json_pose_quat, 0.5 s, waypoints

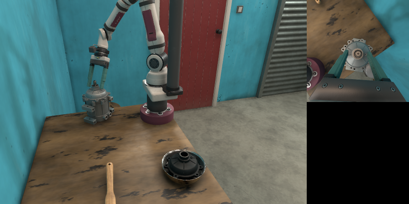R 283 -72 173, 30 37 -88, 78 -62 0, 60. Camera 280 920 576, -24 -85 -46, -96 27 0
{"arm": {"position": [0.283, -0.072, 0.173], "rotation": [0.105, -0.873, -0.421, -0.221], "gripper": 0.060}}

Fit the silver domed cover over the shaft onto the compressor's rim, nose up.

{"arm": {"position": [0.280, -0.076, 0.226]}}
